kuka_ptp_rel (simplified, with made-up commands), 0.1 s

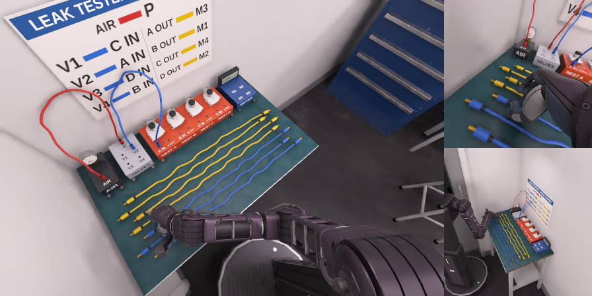R joints -8 16 6 110 -2 -63 67, 444 -292 837, 36 25 -90, 57 -82 0, 10, tips 14 23 90, 15 56 91, 5 37 62, -8 34 55, -17 33 50. Torso joints 747. Base. Camera 270 -212 1525, -7 -44 -89, -100 8 4

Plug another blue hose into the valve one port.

PTP_REL {A1 0.88, A2 -1.02, A3 -0.50, A4 -2.68, A5 -1.33, A6 1.88, A7 0.45}
GRIP(10.6)
